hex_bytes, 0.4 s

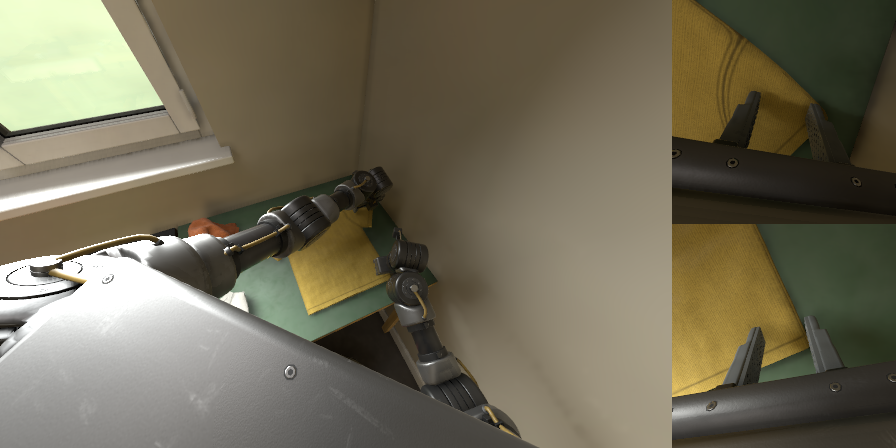R 165 682 329, -6 95 30, 98 0 18, 42. L 103 681 596, -15 94 31, 91 1 41, 48. Base. Head 22 53. Camera 717, 0 80 60, 100 0 0

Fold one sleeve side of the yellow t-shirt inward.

7BE8038B38008008009DB7AF81E8AD80080080090C800800800800800
